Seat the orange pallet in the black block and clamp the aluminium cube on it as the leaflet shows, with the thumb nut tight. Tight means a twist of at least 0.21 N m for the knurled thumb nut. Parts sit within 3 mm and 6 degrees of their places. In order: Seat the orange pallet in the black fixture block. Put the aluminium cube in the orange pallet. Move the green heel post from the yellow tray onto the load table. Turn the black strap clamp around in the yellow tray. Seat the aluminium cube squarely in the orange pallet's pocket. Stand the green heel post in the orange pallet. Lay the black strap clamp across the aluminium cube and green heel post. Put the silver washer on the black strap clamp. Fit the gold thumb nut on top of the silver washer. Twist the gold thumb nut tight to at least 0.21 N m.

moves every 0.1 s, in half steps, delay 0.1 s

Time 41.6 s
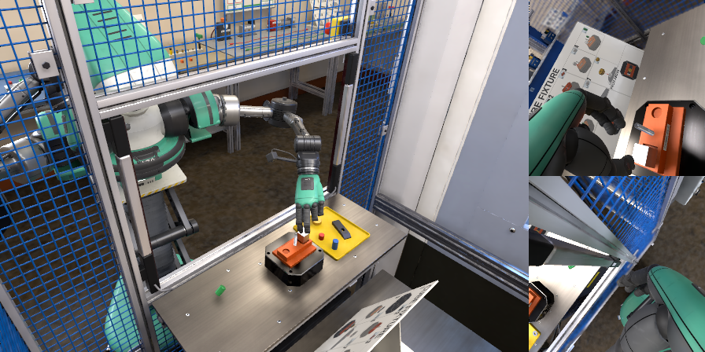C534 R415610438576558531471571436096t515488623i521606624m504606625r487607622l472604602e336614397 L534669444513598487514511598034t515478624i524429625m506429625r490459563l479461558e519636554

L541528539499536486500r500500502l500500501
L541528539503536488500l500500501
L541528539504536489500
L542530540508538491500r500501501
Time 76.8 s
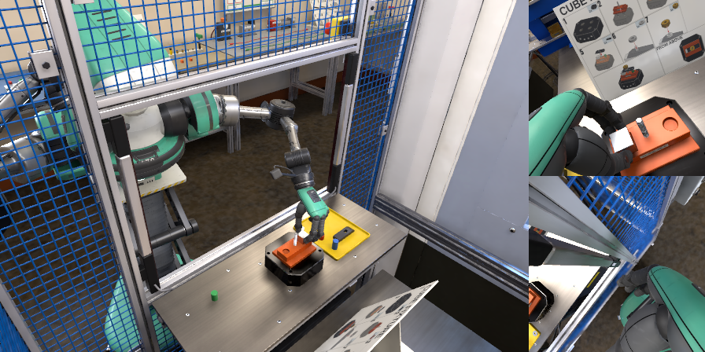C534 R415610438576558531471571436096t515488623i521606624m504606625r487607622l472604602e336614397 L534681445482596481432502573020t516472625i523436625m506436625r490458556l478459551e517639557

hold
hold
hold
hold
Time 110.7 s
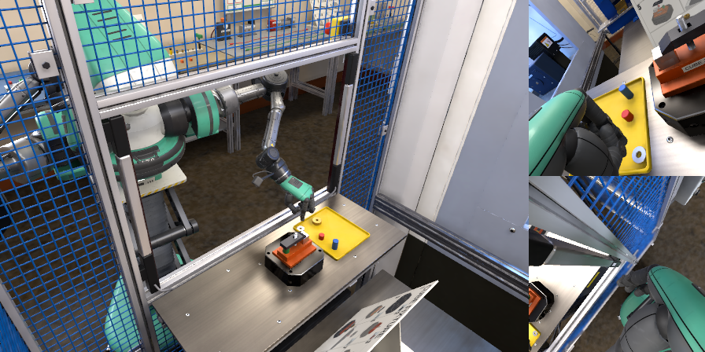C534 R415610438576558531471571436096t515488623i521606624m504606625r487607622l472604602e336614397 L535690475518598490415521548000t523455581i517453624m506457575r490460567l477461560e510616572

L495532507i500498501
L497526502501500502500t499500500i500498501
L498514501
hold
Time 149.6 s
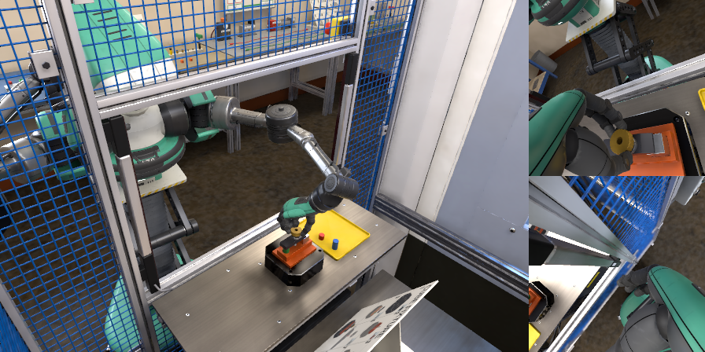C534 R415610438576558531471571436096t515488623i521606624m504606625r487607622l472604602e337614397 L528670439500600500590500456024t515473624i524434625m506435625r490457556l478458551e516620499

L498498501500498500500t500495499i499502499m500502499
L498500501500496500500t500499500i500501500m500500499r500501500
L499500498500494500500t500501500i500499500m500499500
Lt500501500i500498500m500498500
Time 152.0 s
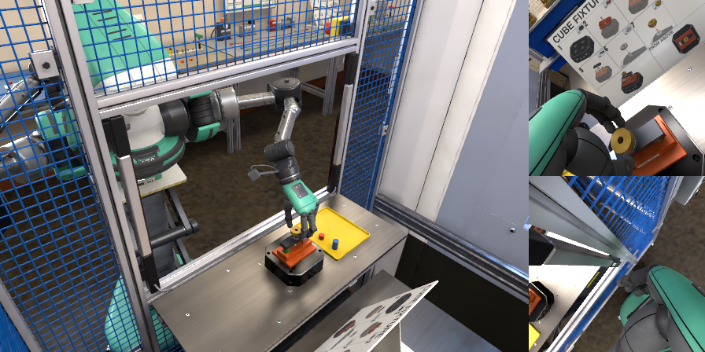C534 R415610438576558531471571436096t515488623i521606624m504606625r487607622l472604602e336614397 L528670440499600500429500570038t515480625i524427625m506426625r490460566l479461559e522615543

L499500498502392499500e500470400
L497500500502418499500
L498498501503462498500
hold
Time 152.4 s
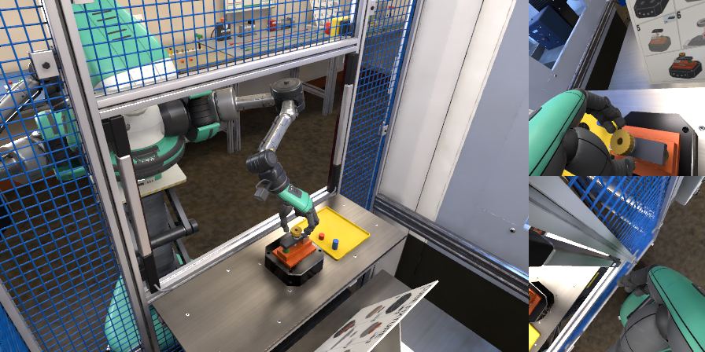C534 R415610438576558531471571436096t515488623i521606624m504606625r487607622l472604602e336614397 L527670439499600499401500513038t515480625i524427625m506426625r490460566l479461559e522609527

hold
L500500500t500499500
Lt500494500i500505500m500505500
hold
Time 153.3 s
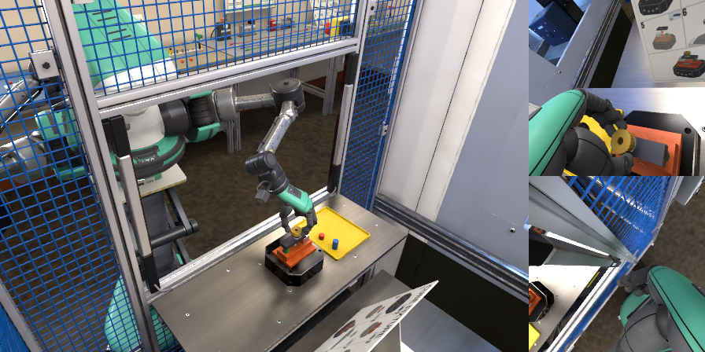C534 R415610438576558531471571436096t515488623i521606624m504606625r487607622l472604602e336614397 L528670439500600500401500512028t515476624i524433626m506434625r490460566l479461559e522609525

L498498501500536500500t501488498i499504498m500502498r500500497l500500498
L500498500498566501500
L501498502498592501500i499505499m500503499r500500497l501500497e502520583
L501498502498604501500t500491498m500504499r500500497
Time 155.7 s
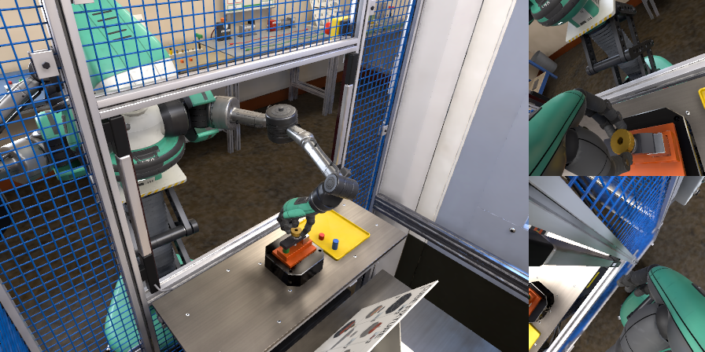C534 R415610438576558531471571436096t515488623i521606624m504606625r487607622l472604602e337614397 L527670439500600499590500456025t515474624i524434625m506434625r490457556l478458551e516620499

L500500500500496500500t500499500i500500499m500501500r500501500
L500500500500494500500t500501500i500499500m500499500
Lt500501500i499498500m500498500
L500500500500496500500t500502500i500498500m500498500
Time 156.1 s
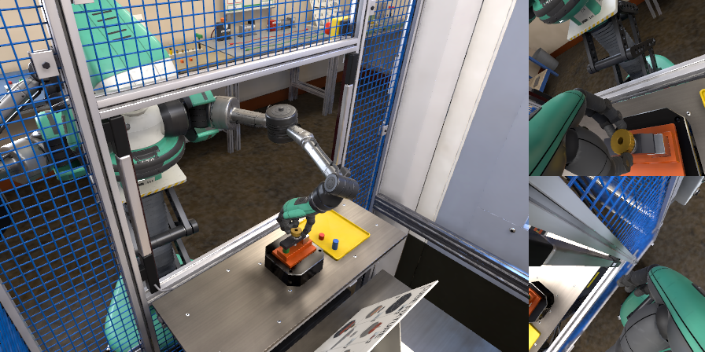C534 R415610438576558531471571436096t515488623i521606624m504606625r487607622l472604602e337614397 L527670439500600500591500458027t515475624i524432625m506433625r490458556l478458551e516620499

L500500500500492500500t500502500i500497500m500497500
L500498500500480500500t500504500i500496500m500495500r500501502l500501501e506494513
L500498500500458500500r500501506l501502505
L501498502500434500500i500498500r500501506l500501504
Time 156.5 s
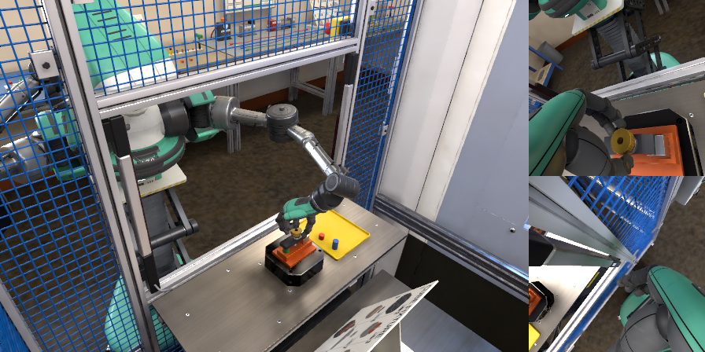C534 R415610438576558531471571436096t515488623i521606624m504606625r487607622l472604602e337614397 L527670438500600500594500465033t514478624i524429625m506430625r490458557l478459551e517620501

L502500503500412500500t501501500r500501503l500501503e526496587
L502498503500398500500r500500502l500500502
L501496502500392500500r500500502
L501498502500390500500r500499503l501500502
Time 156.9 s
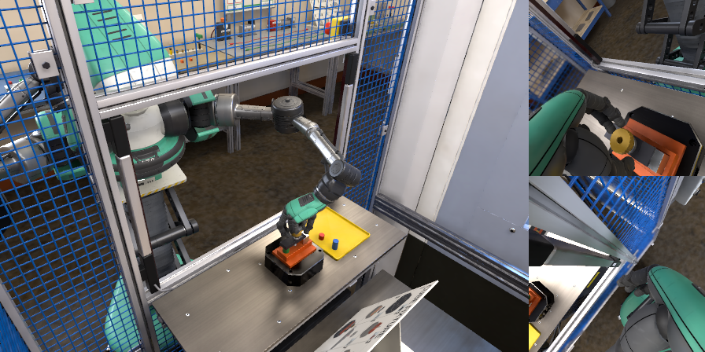C534 R415610438576558531471571436096t515488623i521606624m504606625r487607622l472604602e336614397 L528670439500600501597499524038t515480624i524427625m506427625r490460562l478460556e522619516

L501498502497390500500r500500502e502492608
L500498503497394500500r500500502l500500502
L500496503497400500500
L498498501499406498500l500500501
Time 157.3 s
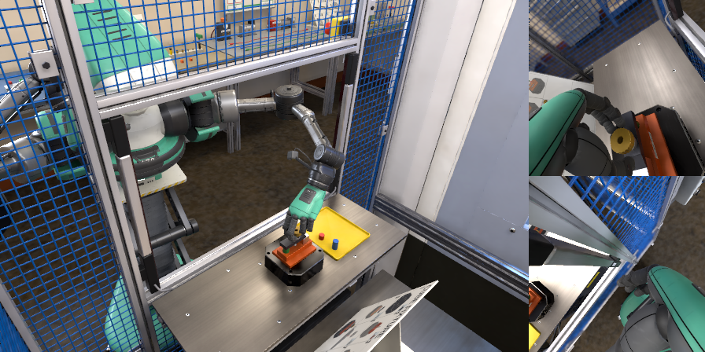C534 R415610438576558531471571436096t515488623i521606624m504606625r487607622l472604602e336614397 L528670439500600501551499586038t515480624i524427625m506427625r490459565l478460558e523618538

L500498500499408498500
L500498500499410498500
L498498501499410498500l501501501e499484506
L498498501499408498500
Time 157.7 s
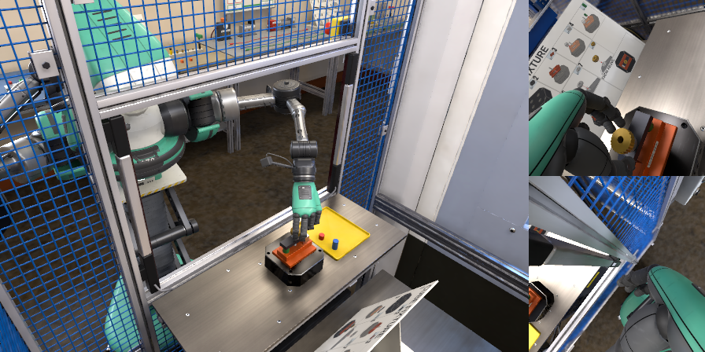C534 R415610438576558531471571436096t515488623i521606624m504606625r487607622l472604602e336614397 L528670439499600500485499599038t515480624i524427625m506427625r490459566l478460559e521617547

L500498500500404497500
L499498498502398499500
L499498498502392499500e505470417
L499498498502392499500
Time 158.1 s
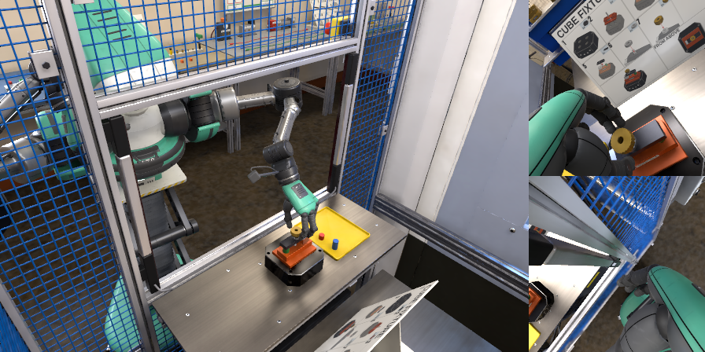C534 R415610438576558531471571436096t515488623i521606624m504606625r487607622l472604602e337614397 L528670440499600500425499566038t515480624i524427625m506427625r490459566l479461560e522614541

L500498500503412498500
L498500501503454498500
L498500501502486499500
hold
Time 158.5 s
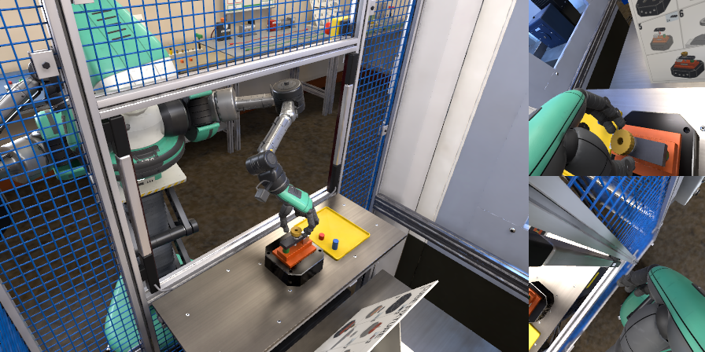C534 R415610438576558531471571436096t515488623i521606624m504606625r487607622l472604602e336614397 L528670439500600499401500512038t515480624i524427625m506427625r490459566l479461560e522610526

hold
Lt500495500i500505500m500504500
hold
Lt500495500i500505500m500504500
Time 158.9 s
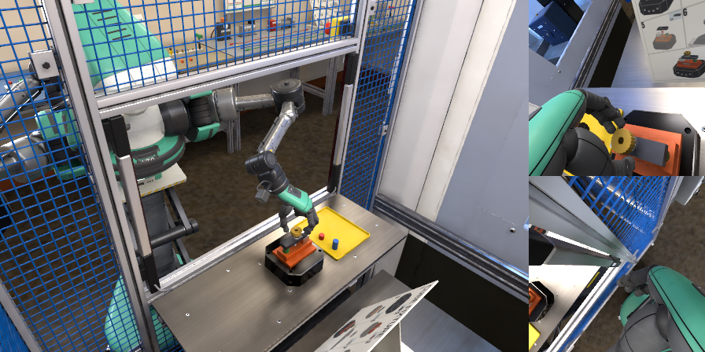C534 R415610438576558531471571436096t515488623i521606624m504606625r487607622l472604602e336614397 L527670440500600499401500512036t515479624i524428625m506428625r490459566l479461560e522610525

L500498500t500496500i500505500m500504500
Lt500496500i500501500m500504500
Lt500501500m500504500
L500500500500510500500m500505500e502494509
L500500500500532500500t500494499i499505499m500501499l500500499e501498530
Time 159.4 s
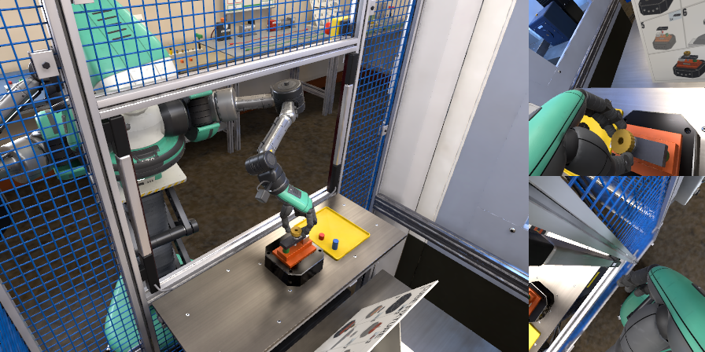C534 R415610438576558531471571436096t515488623i521606624m504606625r487607622l472604602e336614397 L528670439500600500401500512027t515475625i524432626m506434625r490459566l479461560e522610525

L500500500500560500500t501488498i499507499m500502499r500500497l500500498
L501498502500588500500t500492499i499505499l501500497
L501498502500602500500t500492498i499505499m500503499r500500497
L503500500498604501500t500491498i499506499m500504499r500500497l501499497e496524575
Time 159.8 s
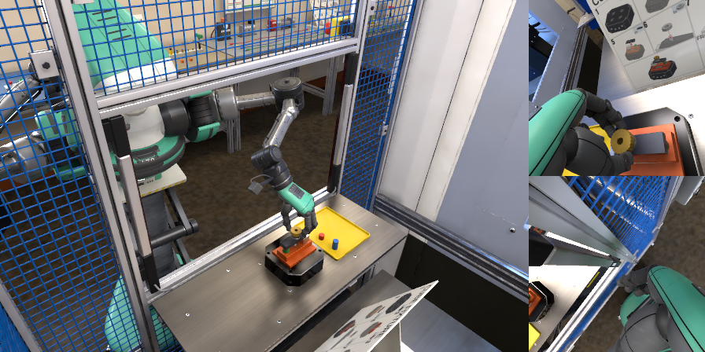C534 R415610438576558531471571436096t515488623i521606624m504606625r487607622l472604602e336614397 L528670439500600500414500550025t516474625i524433626m506434625r490459564l479461558e522612536

L502500499498600501500t500489497i499508498m500505498
L502498499498596501500t500488497m500506498r500500497l500500498
L500500500498592501500t500486497i499509498r500500497l500500498
L500500500498590501500l500500498
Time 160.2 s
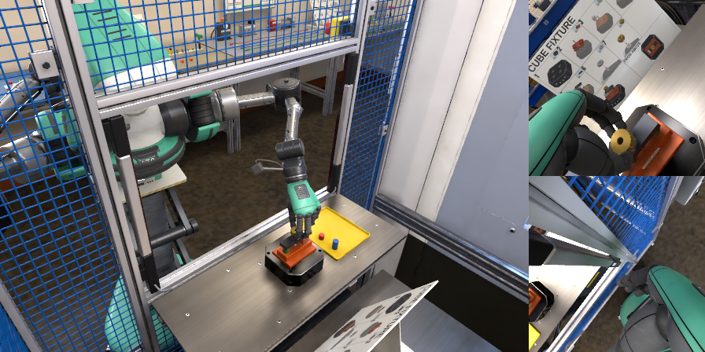C534 R415610438576558531471571436096t515488623i521606624m504606625r487607622l472604602e336614397 L528670439500600501470499595024t516473624i524433626m506435625r490459561l479460555e521616546

L500500500498588501500t500486496r500499497l500499498
L500500500500592503500l500499498
L500500500500600503500i499509497
L499500498500608503500
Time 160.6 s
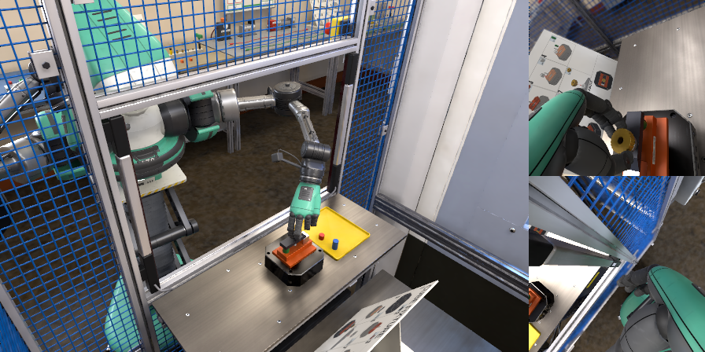C534 R415610438576558531471571436096t515488623i521606624m504606625r487607622l472604602e336614397 L528670439501600500535499594024t516473624i524433626m506435625r490459557l479460552e522618542

L499500498500612503500r499499499l500499499
L497500500501612502500e494504387
L497500500500612500500
L497500500500612500500e475492385
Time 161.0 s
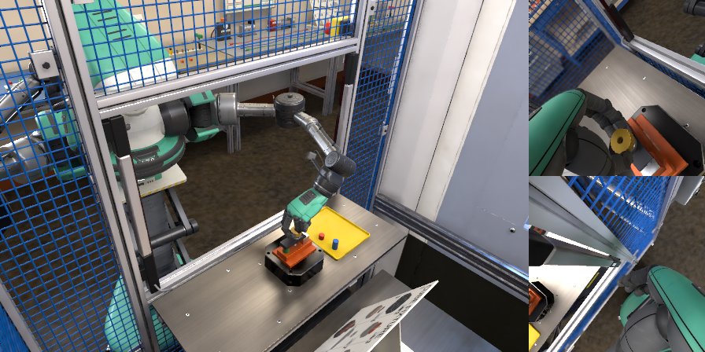C534 R415610438576558531471571436096t515488623i521606624m504606625r487607622l472604602e337614397 L528670439500600499592500540024t516473624i525433625m506435625r490458556l478459551e523620522

L497500500503612500500
L497500500503600500500
L498500501503558500500
L498500501502520499500
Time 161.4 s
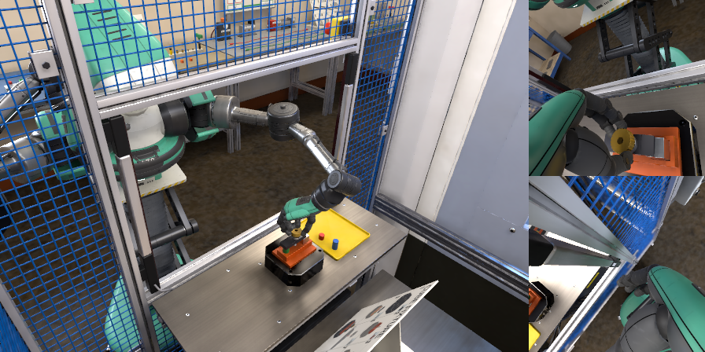C534 R415610438576558531471571436096t515488623i521606624m504606625r487607622l472604602e336614397 L528670438499600499593500464024t516473624i525433625m506435625r490458556l478459551e517620501

hold
hold
L498500501502496499500t499491498i499506499m500504499r500499500
L500500500502494499500t500498500i500501500m500501500r500499500
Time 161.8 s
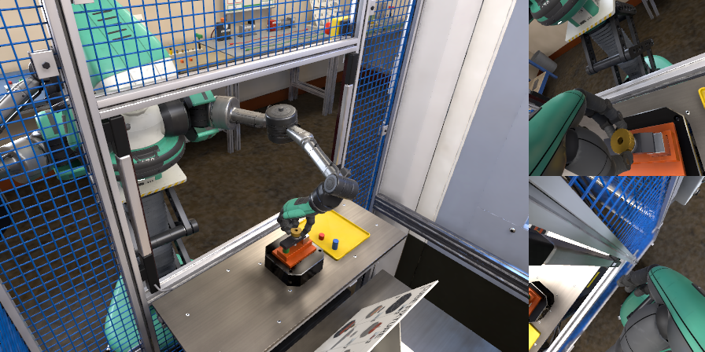C534 R415610438576558531471571436096t515488623i521606624m504606625r487607622l472604602e336614397 L528670439500600499590500456024t516473624i525433625m506435625r490458556l478459551e516620499

L500500500500494500500t500501500i500499500m500499500r500501500
L500500500500496500500i500498500m500498500r500501500
L500500500500494500500t500502500i500498500m500498500
L500500500500488500500t500502500i500497500m500497500e503494508
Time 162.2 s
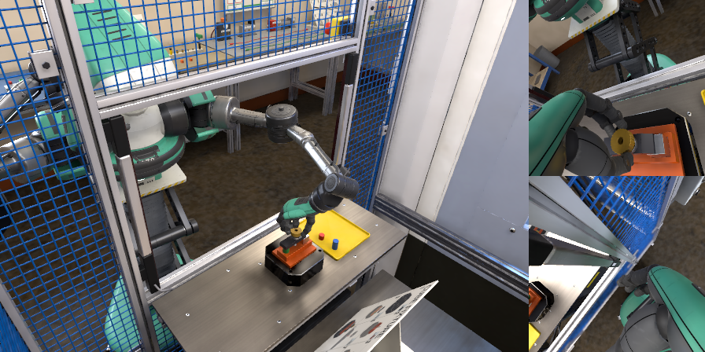C534 R415610438576558531471571436096t515488623i521606624m504606625r487607622l472604602e336614397 L527670439500600500591500459027t515475624i525432626m506434625r490458556l478459551e516620500

L500500500500468500500t500505500i500495500m500494500r500501502l500501501
L501498502500444500500t500504500i499496500r500502503l501502505
L502498503500418500500i499498500r500501506l500501504e527500573
L502498503500402500500l500501503
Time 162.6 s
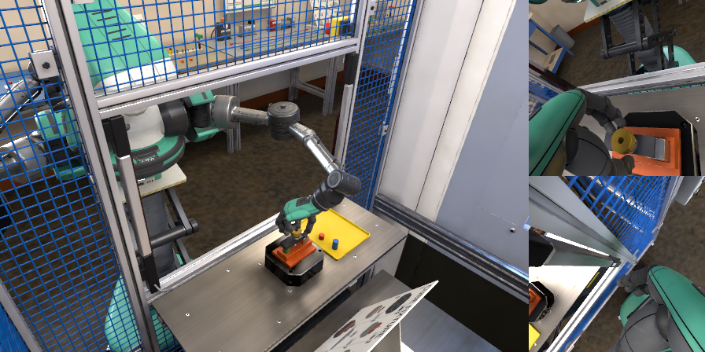C534 R415610438576558531471571436096t515488623i521606624m504606625r487607622l472604602e336614397 L528670438500600500598500481037t515479624i525427626m506428625r490460558l478460552e518620505

L502498503500394500500r500500503l500500502e521494611
L501496502498392501500r500500502
L500496503497392500500r500500502l501500502
L500498503499392498500r500500502e497492602
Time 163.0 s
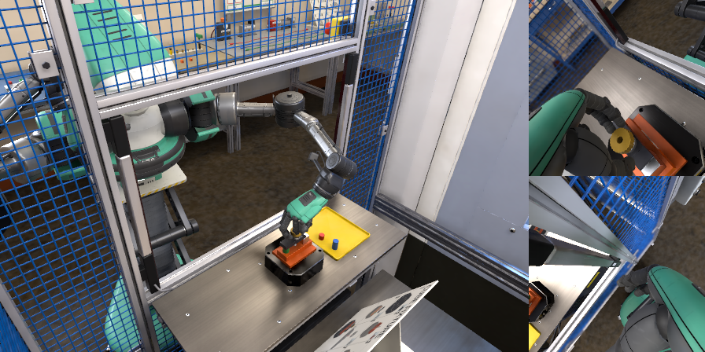C534 R415610438576558531471571436096t515488623i521606624m504606625r487607622l472604602e336614397 L528671439500600501585499553038t515480624i524427626m506427625r490460563l478460556e523619526

L501498502499398498500r500500502l500500502
L500498500497404500500r500500502l500500502
L498498501497406500500
L498496501499408498500
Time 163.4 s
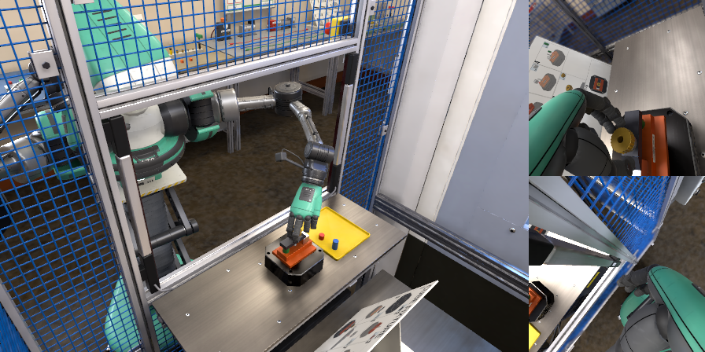C534 R415610438576558531471571436096t515488623i521606624m504606625r487607622l472604602e336614397 L528671439500600501525499597038t515480624i524427626m506427625r490460565l478461558e522617543

L498498501499410498500
L500500500499408498500e501486492
L500498500500406497500
L500496500502400499500e507476451
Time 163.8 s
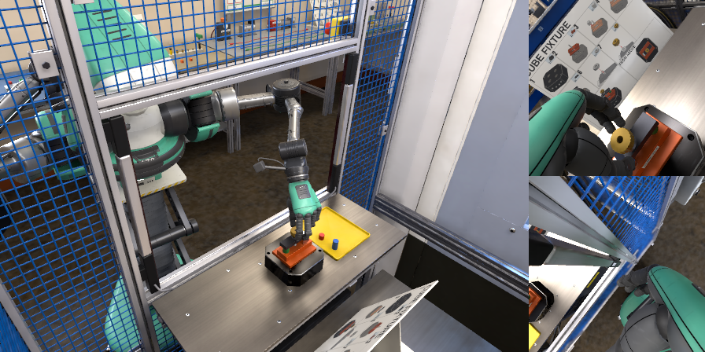C534 R415610438576558531471571436096t515488623i521606624m504606625r487607622l472604602e336614397 L528671440499600500460500591038t515480624i524427626m506427625r490460566l478461559e521616547

L499498498502396499500
L499500498500392497500e503470408
L499500498502398496500
L498498501503436498500
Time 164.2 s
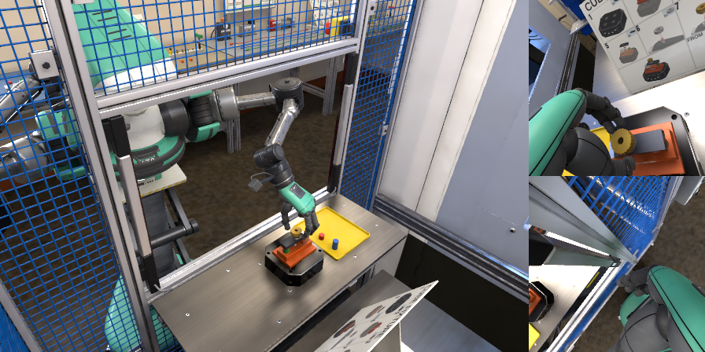C534 R415610438576558531471571436096t515488623i521606624m504606625r487607622l472604602e337614397 L528671439499600499408499539038t515480624i524427626m506427625r490460566l478461559e522611533

L498498501
L501498502502496499500
hold
hold
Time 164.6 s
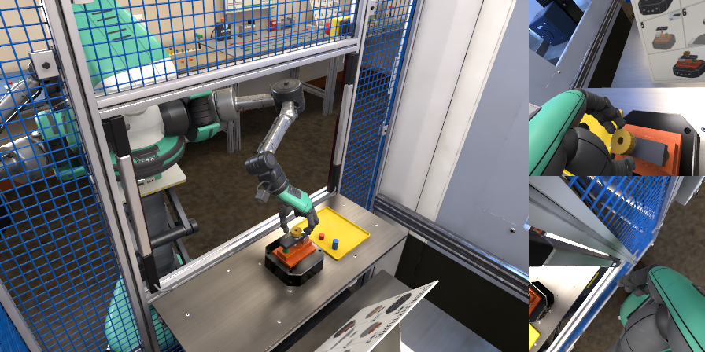C534 R415610438576558531471571436096t515488623i521606624m504606625r487607622l472604602e336614397 L528670440500600499401500512038t515480624i524427626m506427625r490460566l478461559e522609525

Lt500497500i500504500m500503500
Lt500495500i500506500m500505500
Lt500495500i500506500m500505500
Lt500495500i500506500m500505500
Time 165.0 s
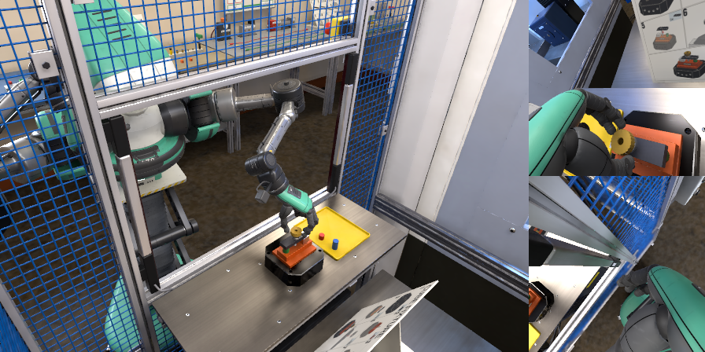C534 R415610438576558531471571436096t515488623i521606624m504606625r487607622l472604602e336614397 L528670439500600500401500512033t515478624i524430626m506429625r490460566l478461559e522609525

Lt500501500i500506500m500505500
Li500501500m500505500
L500500500500504500500t500498499i499503499m500500499
L498500501500524500500t500492499i499505499m500502499r500500499e502500519
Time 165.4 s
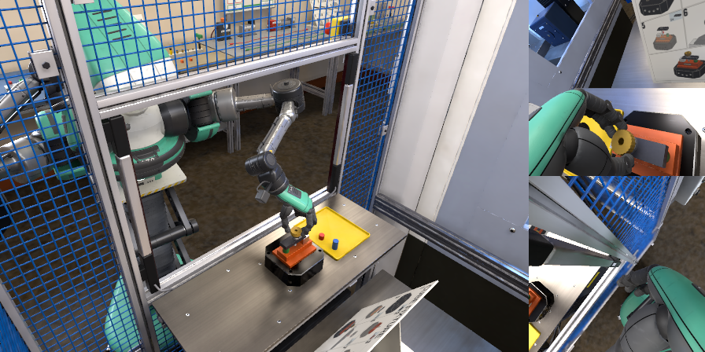C534 R415610438576558531471571436096t515488623i521606624m504606625r487607622l472604602e336614397 L528670440500600500401500511028t515477625i524434626m506435626r490460566l478461559e522609525

L498500501501548502500t500487497i499508498m500504498r500500497l501500497
L500500500501576502500t500489498
L500500500498598501500t500489497m500505498r500500497e500524584
L501500502498606501500t501488497i499509497m500506498r500500497l501499498
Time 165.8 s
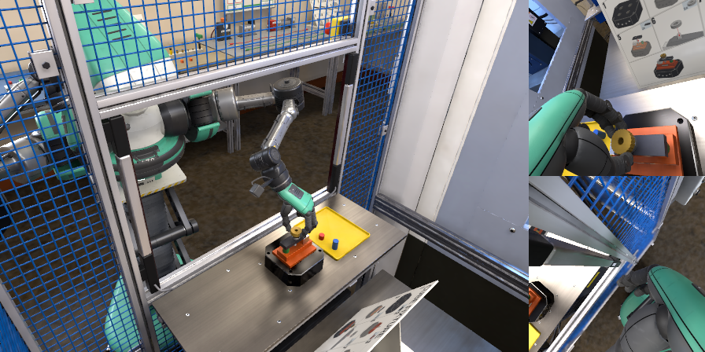C534 R415610438576558531471571436096t515488623i521606624m504606625r487607622l472604602e336614397 L528670439500600501410499543025t515475624i524434626m506435625r490460564l479461557e522611533

L500498500498604501500t501486497i499510497l501499498
L500498500498598501500r500500497l500500498
L500500500498594501500m500506498r500500497l500500498
L500500500498590501500l500500498e501504502
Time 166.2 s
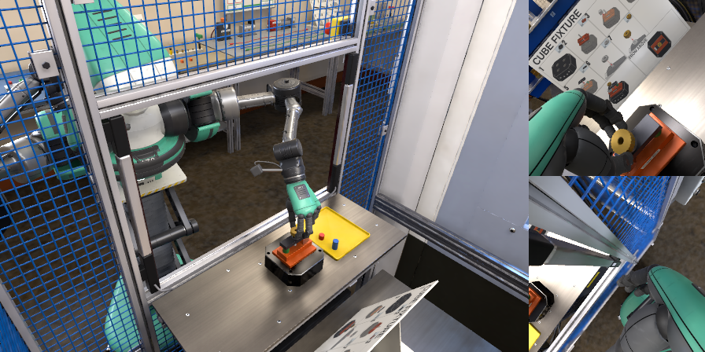C534 R415610438576558531471571436096t515488623i521606624m504606625r487607622l472604602e336614397 L528671439500600501463499593024t515474624i525434626m506435625r490460561l479460555e521616546

L500500500498590501500
L500500500498590501500r500499498l500499498
L500500500500596503500
L498500501500606503500
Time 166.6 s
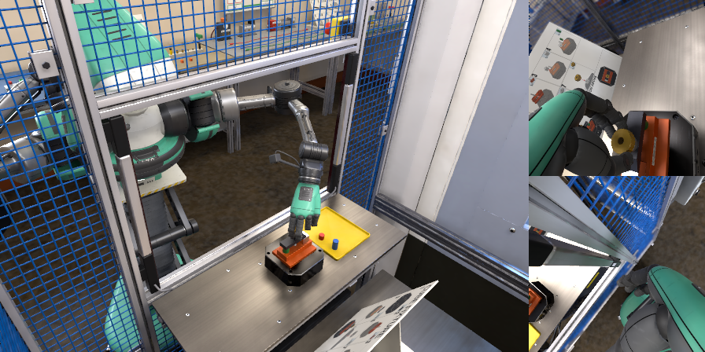C534 R415610438576558531471571436096t515488623i521606624m504606625r487607622l472604602e336614397 L528671439501600500528499596024t515474624i525434626m506435625r490460558l479460552e522617543

L497500500500612503500r500499499l500499499
L497500500500612503500
L497500500498612501500
L497500500500612500500t502489497m500505498r499498499e479498384
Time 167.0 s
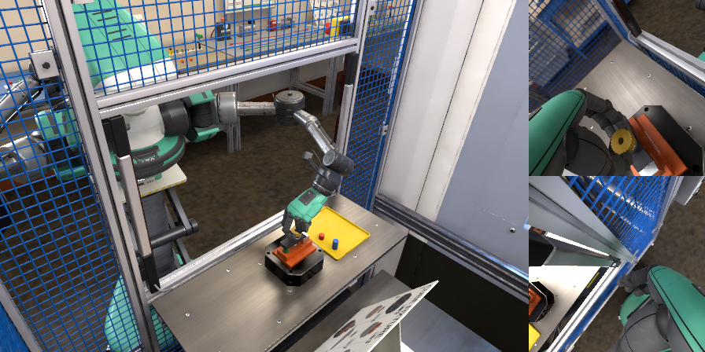C534 R415610438576558531471571436096t515488623i521606624m504606625r487607622l472604602e336614397 L528670439500600500588500547024t515474624i525434626m506435625r490459556l478458551e523620524

L498502501500612500500t502487497i498510497m500506498
L498500501502608499500e466494399
L498500501503574500500
L498500501502532499500
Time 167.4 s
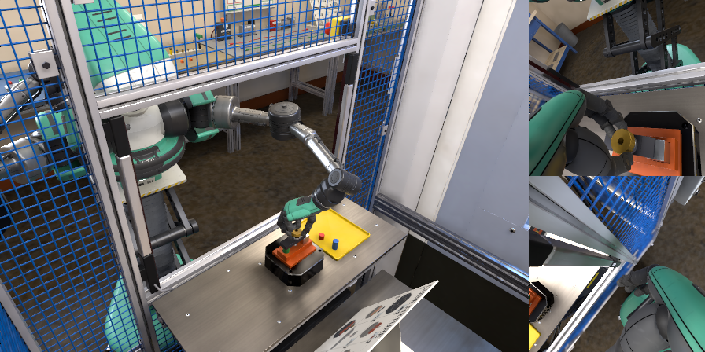C534 R415610438576558531471571436096t515488623i521606624m504606625r487607622l472604602e337614397 L527670439500600499595500468024t516474624i524434626m506436625r490457556l478458551e517620502

Lt500488497i498509498m500504499
L501500502t500490498i498508498m500502499
Lt500492498i499507498
L500500500500498500500t500496499i500503499m500501499
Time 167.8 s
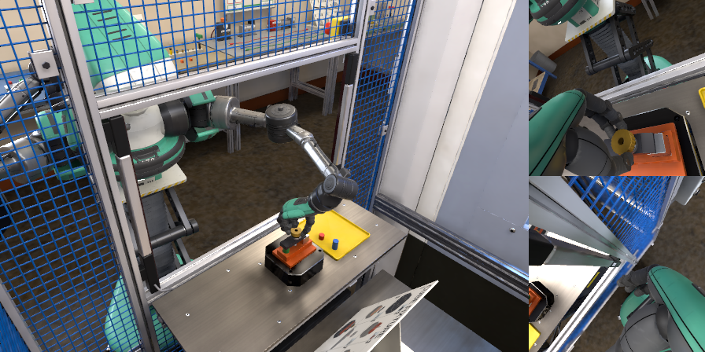C534 R415610438576558531471571436096t515488623i521606624m504606625r487607622l472604602e336614397 L527670439500600499590500455025t516474624i524434626m506436625r490457556l478458551e516619499

L500500500500494500500t501500500i501500500m500501500
L501500502500494500500t500501500i500499500m500499500
L501500502500496500500t500502500i500498500m500498500
L500500500500494500500t500502500i500498500m500498500
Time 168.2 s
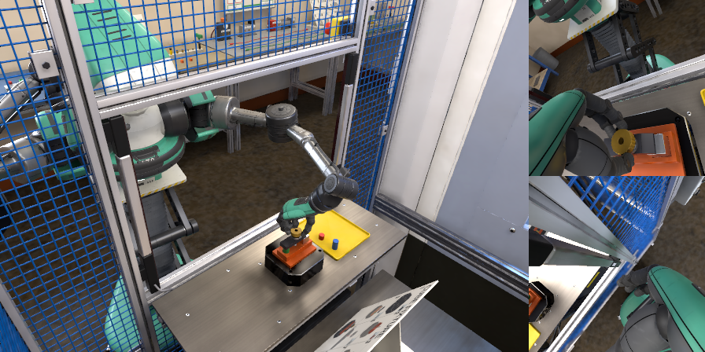C534 R415610438576558531471571436096t515488623i521606624m504606625r487607622l472604602e336614397 L527670439500600500591500458027t516476624i525433626m506435625r490457556l478458551e516620499

L500500500500490500500t500504500i500495500m500495500
L500500500500472500500i500495500m500494500r500501502l500501501
L501498502500448500500t500502500i499496500r500502506l501502505e518498539
L503498500500424500500r500501505l500502504
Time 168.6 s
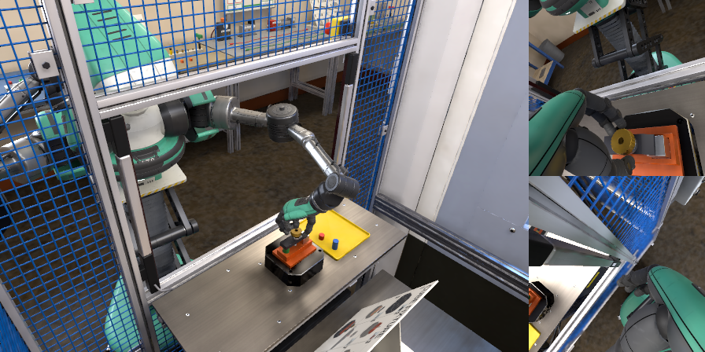C534 R415610438576558531471571436096t515488623i521606624m504606625r487607622l472604602e336614397 L527671438500600500595500468036t516479624i524428626m506430625r490457556l478458551e517620502

L503498500500404500500r501503504l501502506e527494588
L502498503500394500500m500499500r500502504
L501496504500392500500l501500504
L500498503497392500500r500500502l500500502e507494612
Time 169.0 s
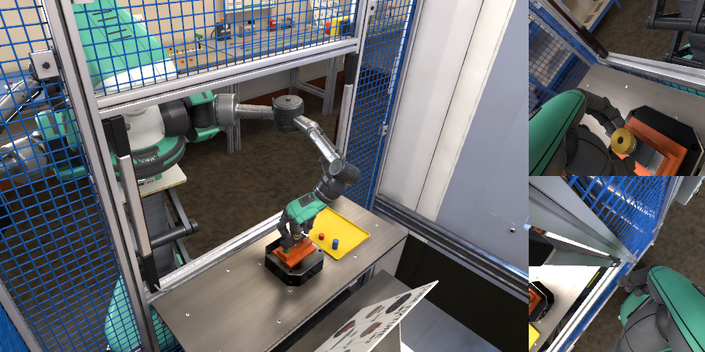C534 R415610438576558531471571436096t515488623i521606624m504606625r487607622l472604602e337614397 L528671439500600501595499532038t516480624i524427626m506427625r490461563l479461557e522619519

L501498502497392500500r500499501
L501498502497396500500r500499501
L498496501499402498500t499500500r500499501
L498496501499408498500e491486550
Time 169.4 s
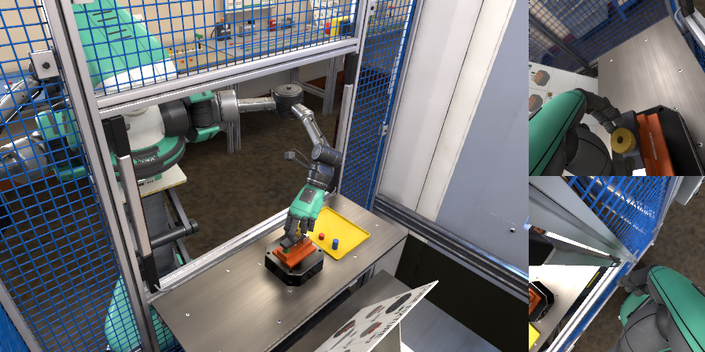C534 R415610438576558531471571436096t515488623i521606624m504606625r487607622l472604602e337614397 L528671439500600501545499590039t516480624i524427626m506426625r490460565l478461559e523618540

L498498501499412498500r500500501
L498498501499412498500
L498500501500410500500
L500500500500408500500
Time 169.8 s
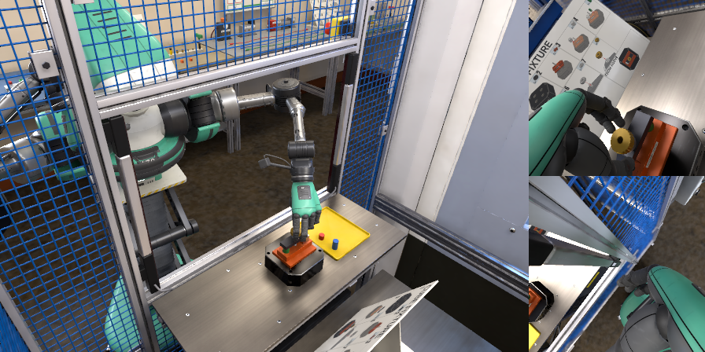C534 R415610438576558531471571436096t515488623i521606624m504606625r487607622l472604602e337614397 L528671439500600500480500598039t515480624i524427626m506426625r490460566l478461559e521616547

L500500500500402497500
L499498498500396497500
L499498498502394499500
L497500500502394499500
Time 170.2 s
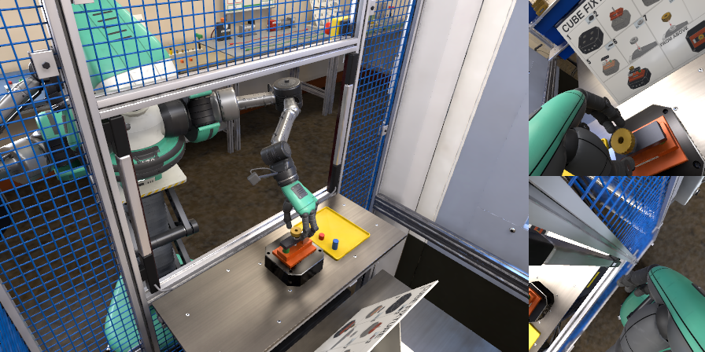C534 R415610438576558531471571436096t515488623i521606624m504606625r487607622l472604602e337614397 L528671440499600499421500561039t515480624i524427626m506426625r490460566l478461559e522613539

L497500500502422499500
L497500500503464498500
hold
hold
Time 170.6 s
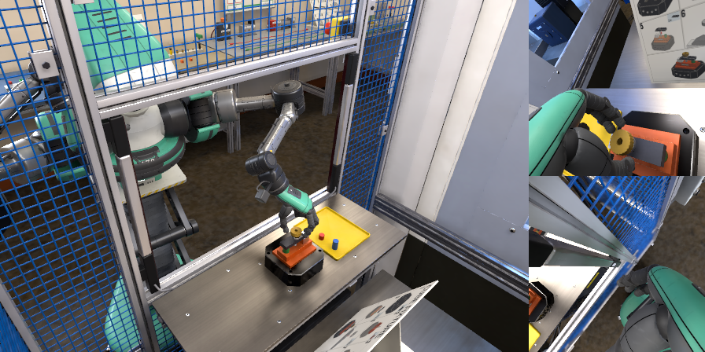C534 R415610438576558531471571436096t515488623i521606624m504606625r487607622l472604602e337614397 L528671439500600499401500511039t515480624i524427626m506426625r490460566l478461559e522611525

Lt500499500i500503500m500501500
Lt500495500i500507500m500504500
hold
Lt500495500i500507499m500504500
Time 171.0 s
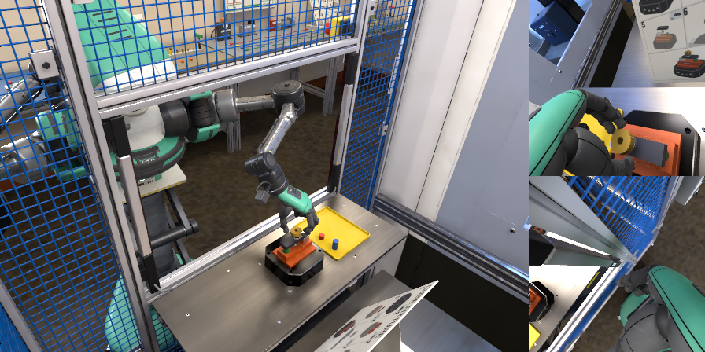C534 R415610438576558531471571436096t515488623i521606624m504606625r487607622l472604602e337614397 L527671439500600500401500511035t515479624i524430626m506428625r490460566l478461559e522611525

Lt500496500i500502499m500504500
Lt500496500m500504500
Lt500501500m500504500
L500498500500518500500i500501500m500505500
